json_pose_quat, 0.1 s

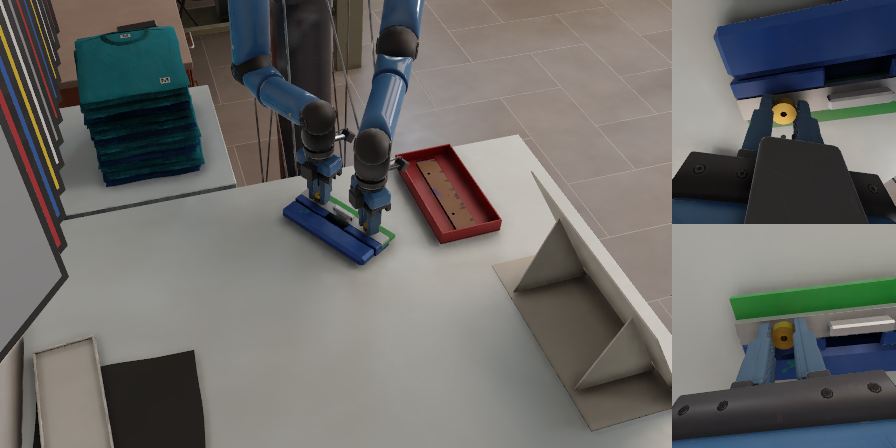R 349 -210 43, 0 0 -100, 93 37 0, 23. L 492 -163 43, 0 0 -100, -100 4 0, 25. Camera 1445 -810 1186, -61 36 -70, 51 86 0
{"right": {"position": [0.349, -0.210, 0.043], "rotation": [0.001, 0.562, 0.827, -0.002], "gripper": 0.023}, "left": {"position": [0.492, -0.163, 0.043], "rotation": [0.000, -0.692, 0.722, -0.001], "gripper": 0.025}}

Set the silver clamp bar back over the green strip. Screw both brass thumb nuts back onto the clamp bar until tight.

{"right": {"position": [0.348, -0.210, 0.042], "rotation": [0.001, 0.728, 0.686, 0.000], "gripper": 0.014}, "left": {"position": [0.491, -0.164, 0.043], "rotation": [0.000, -0.515, 0.857, 0.000], "gripper": 0.014}}
